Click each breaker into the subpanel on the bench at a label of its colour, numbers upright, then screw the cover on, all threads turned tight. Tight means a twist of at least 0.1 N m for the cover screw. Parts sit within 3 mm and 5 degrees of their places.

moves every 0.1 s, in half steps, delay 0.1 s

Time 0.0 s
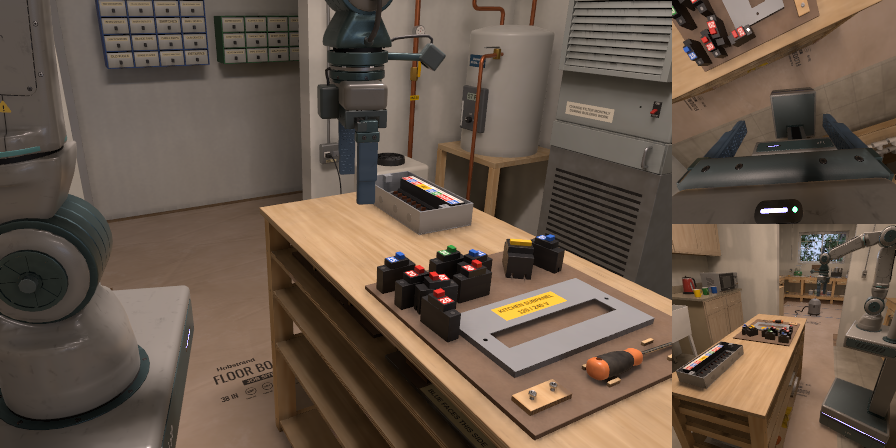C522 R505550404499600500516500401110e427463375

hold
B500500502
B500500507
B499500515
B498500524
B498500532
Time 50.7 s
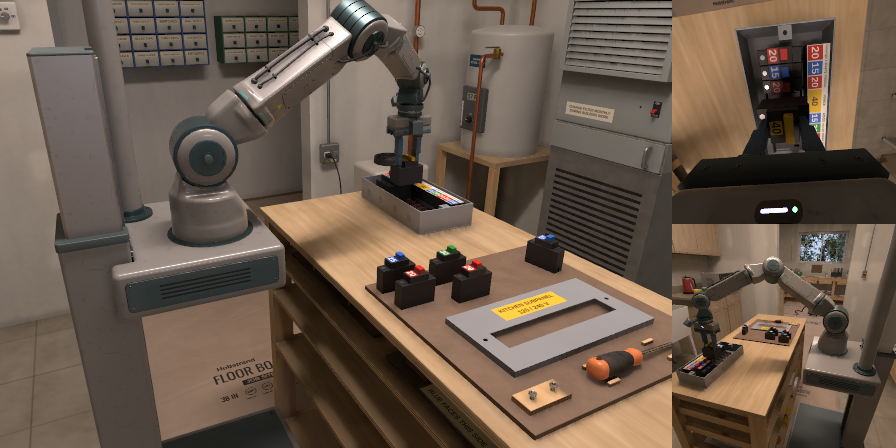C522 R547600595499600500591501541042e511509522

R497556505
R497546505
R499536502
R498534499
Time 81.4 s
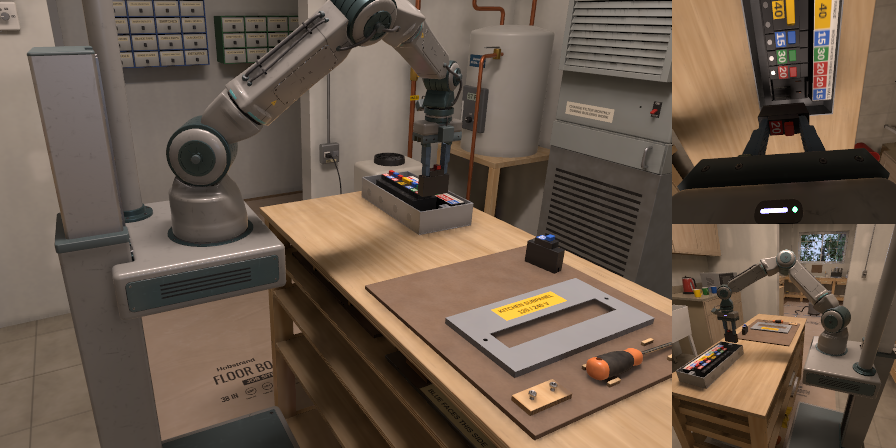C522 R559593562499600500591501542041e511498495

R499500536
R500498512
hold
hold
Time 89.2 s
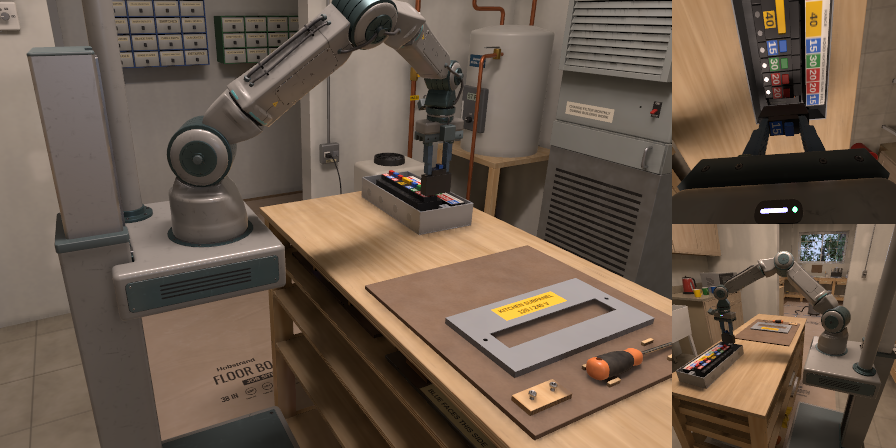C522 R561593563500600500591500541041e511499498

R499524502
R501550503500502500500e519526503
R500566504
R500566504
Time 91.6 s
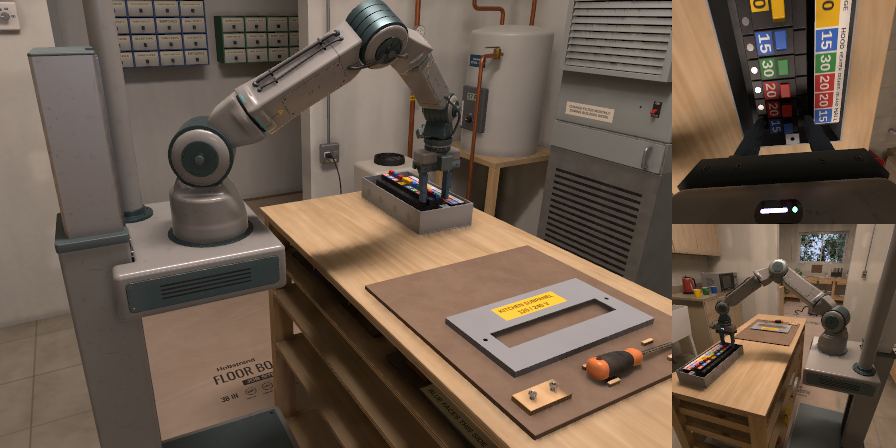C522 R561610564500600500591500540063e517508502

R525470400500532500500e487468436
R535488369500542500500
R538496361500546500500
R537502358499546502500
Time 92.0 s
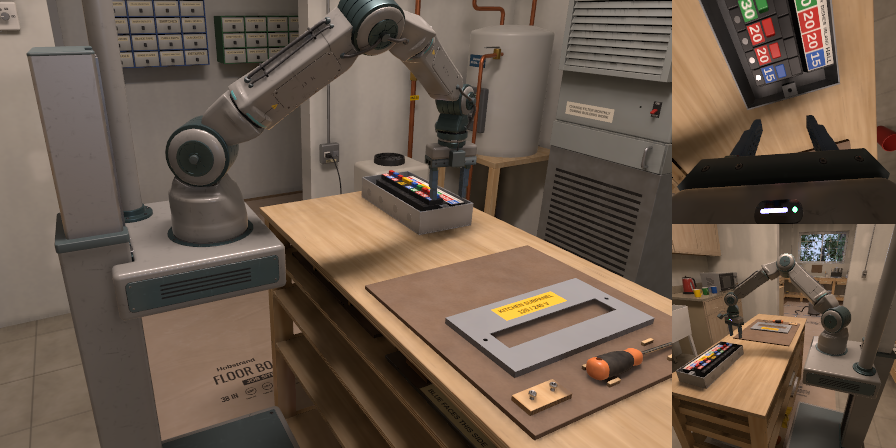C522 R567604544500600500598500518063e514501491

R539502359500546500500
R538502356500546500500
R539500359500546500500
R539498359500544500500e493508437
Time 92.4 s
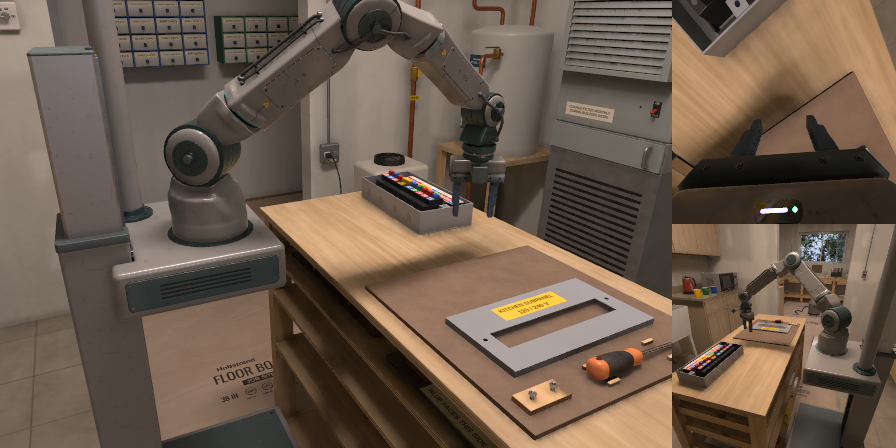C522 R575604516500600500599500486063e512499478

R539500357500544500500
R538500356500546500500
R537500358499546502500
R538502361499546502500
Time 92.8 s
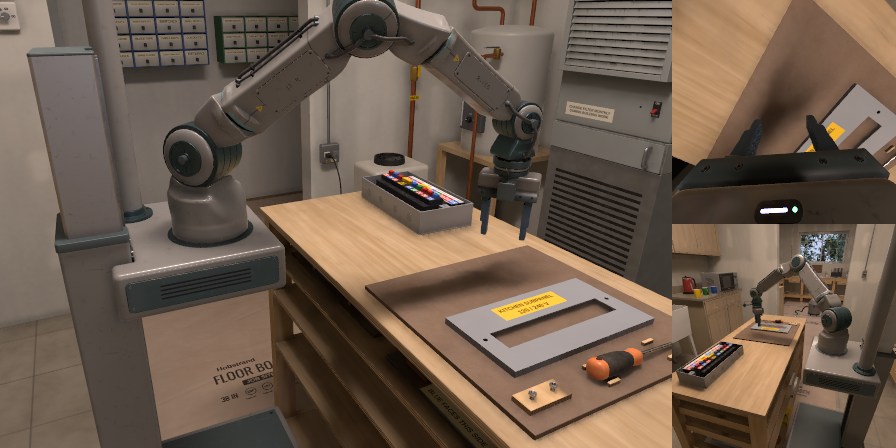C522 R584604487500600501589501455063e510501465

R539502359500546500500
R539500359500546500500
R537500358498544499500
R537504363498544499500e516556454
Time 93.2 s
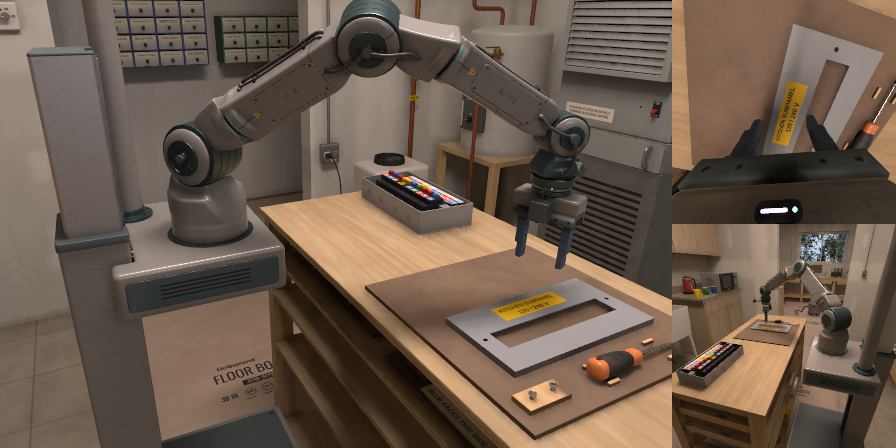C522 R592604459499600501570501429063e512507456

R534510371498544499500
R526528398500534500500
R518548434500520500500
R510560469
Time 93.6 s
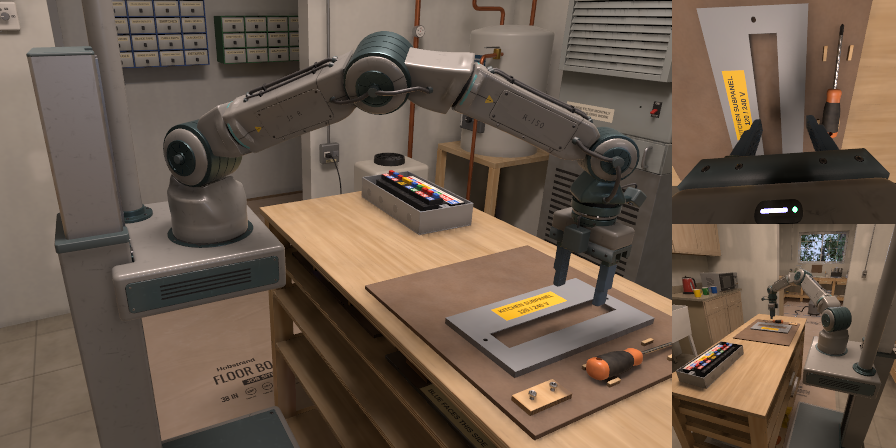C522 R599610434499600501548501412063e517523447

R504556489498504499500
R501536498
hold
hold
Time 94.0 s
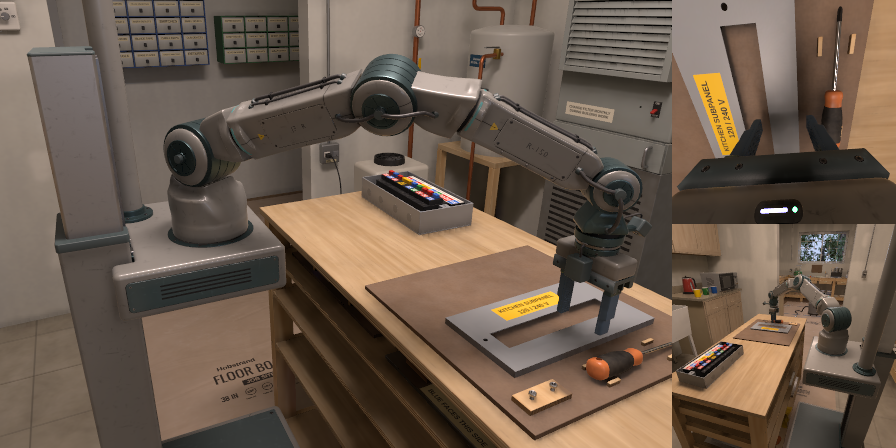C522 R600618432499600500546501411063e519527447

hold
R499520502
R499540502500502500500
R499544502
R501528503
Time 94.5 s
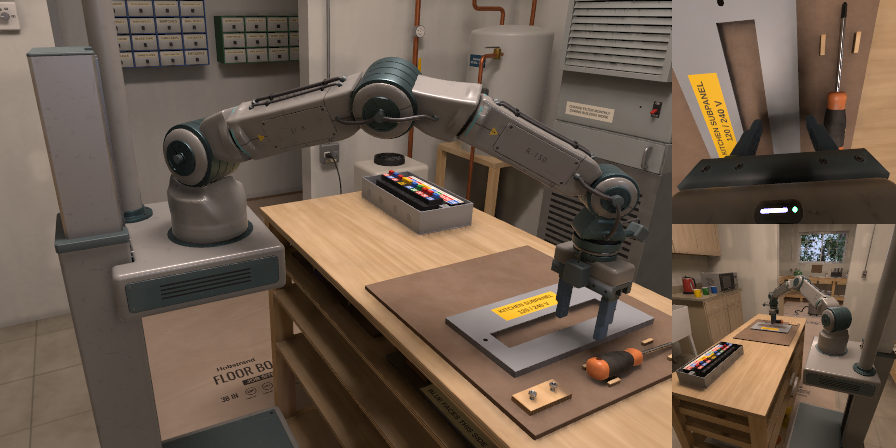C522 R599621433499600500546500411063e519529447

R499512502
hold
R500500500
R500500500500500500460
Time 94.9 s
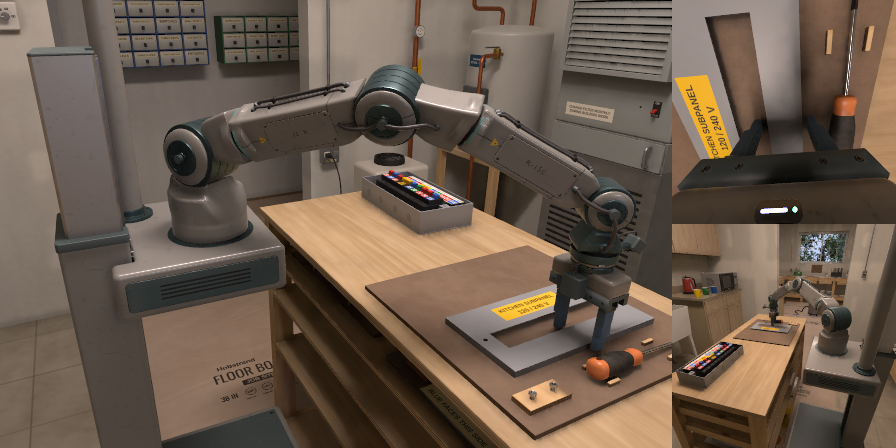C522 R599625433499600500546500411063e520531447

R500500500500500500460
R500500500500500500460
R500498500500500500490
R500498500500500500490
R500500500500500500490
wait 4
R500472500
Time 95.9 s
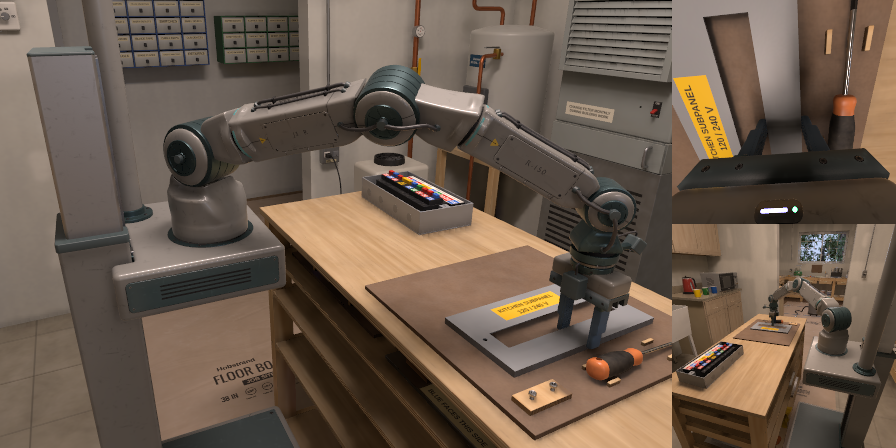C522 R599625433499600500545500411049e520531447

R500444500
R500414500
R498402504
R494402515503504499500
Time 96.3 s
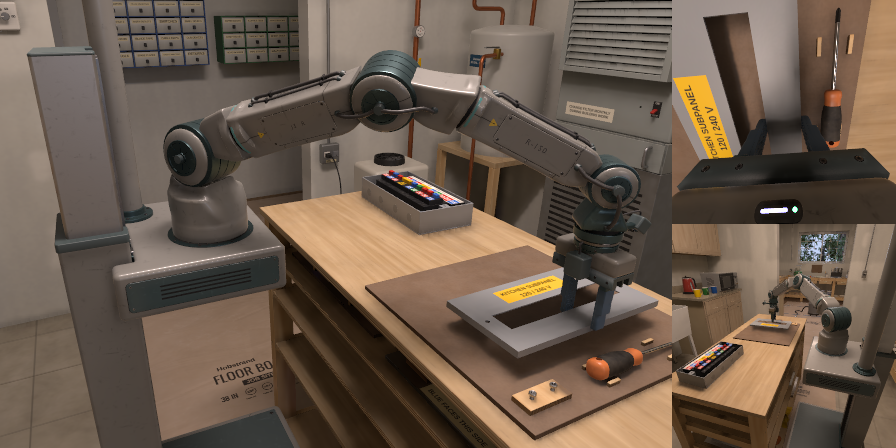C522 R600614433500600499546499411049e519526447

R488414534503508499500
R475444566500518500500
R468472592499528502500e476432535
R462490607499532502500e478436545
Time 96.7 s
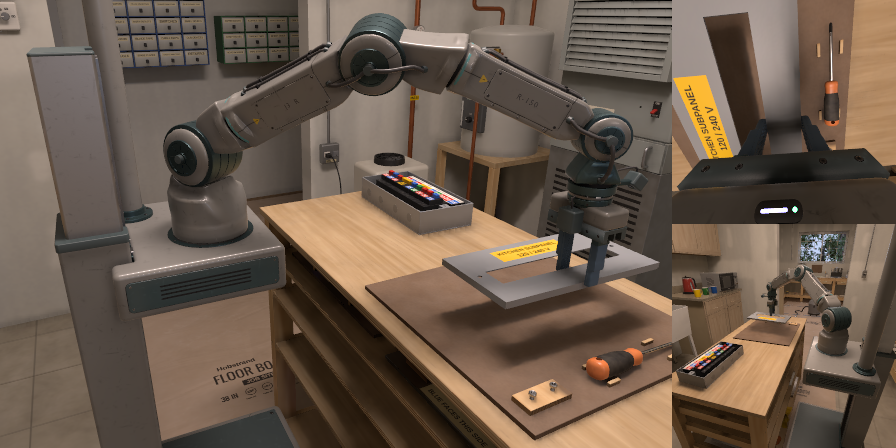C522 R595600444501600498534498406049e513509453

R460494606502532501500e480444548
R459496608502530501500e482450554
R459496608500530500500e484456555
R459496608499530502500
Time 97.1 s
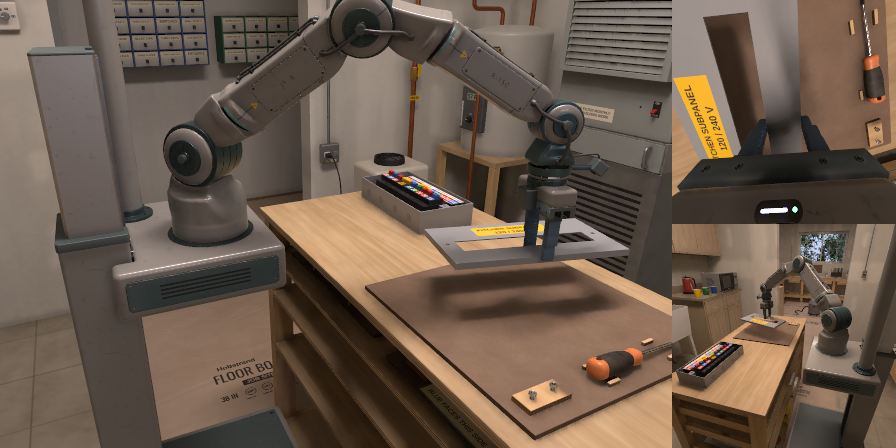C522 R588600463500600497514497401049e510501462

R460496606500532500500
R460496606500530500500
R459496608500530500500
R459496608501530503500
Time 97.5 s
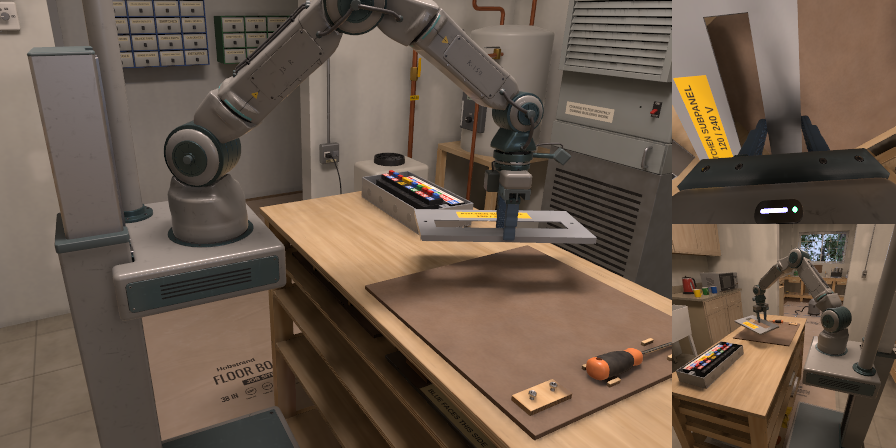C522 R579600484500600494491494401049e506493475

R459496608501532503500
R460496606502530501500
R459496608502530501500
R460496606502530501500e489492553
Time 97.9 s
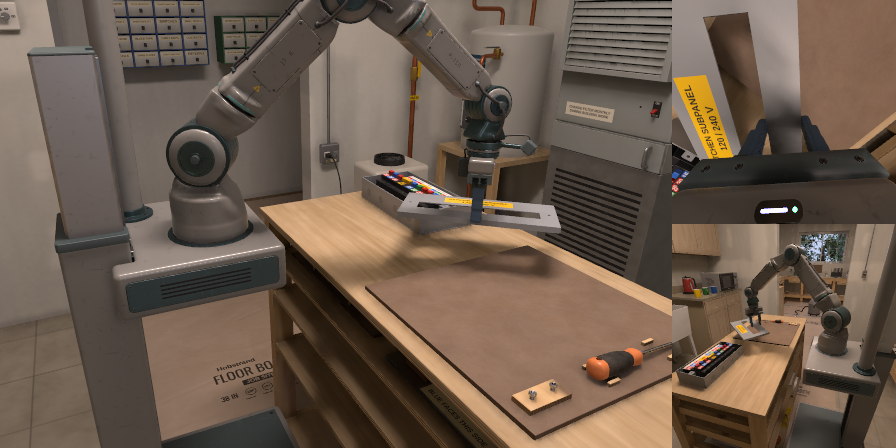C522 R571600505497600493469492405049e504490488

R460496606500530500500e489496553
R459496608500530500500e488498555
R459496608502530501500e490500556
R459496608502530501500e492504557
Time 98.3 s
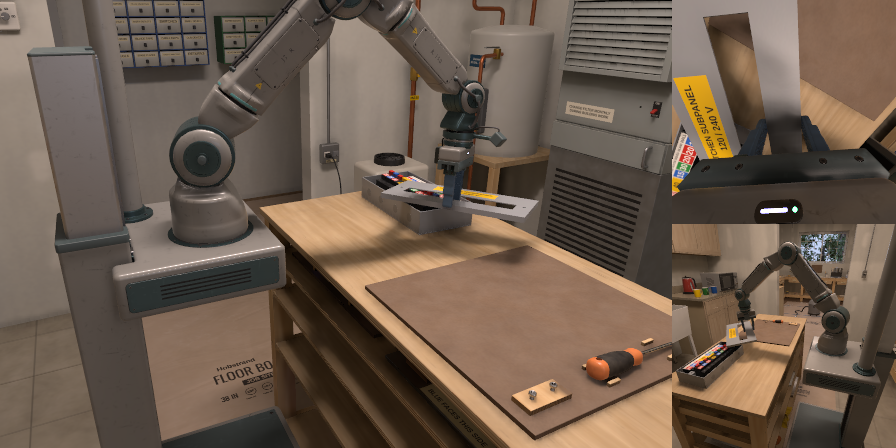C522 R561600530494599492446490417049e500489503

R460496606500530500500e493506555
R459496608500530500500e490508556
R459496608502530501500e490510556
R459496608502532501500e493516555
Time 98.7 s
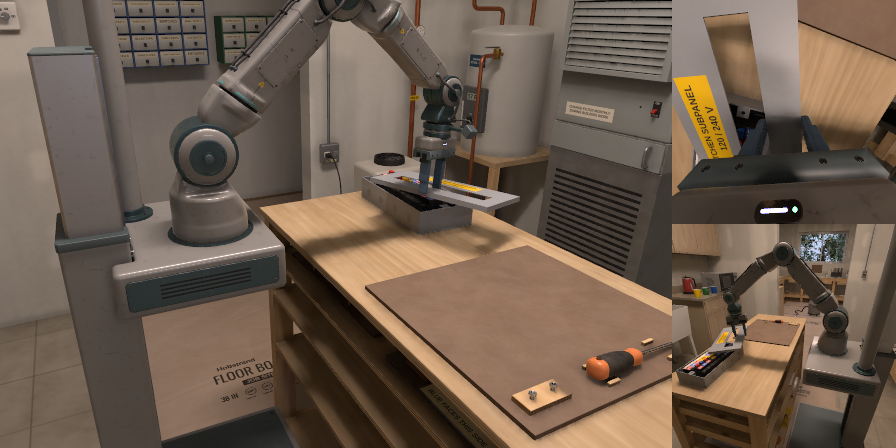C522 R552600551491599492429488431049e498490515

R460496606501532503500e493518555
R459496608502530501500e492520557
R461496604500530500500e490520556
R465496593500526500500e491520550
